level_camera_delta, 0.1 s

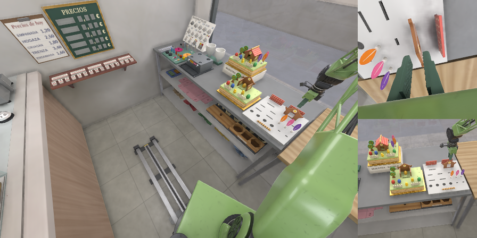R 815 651 618, 0 100 0, 82 0 57, 21. Camera 761, 0 79 62, 100 0 0

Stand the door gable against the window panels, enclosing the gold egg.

R501505498500499500500
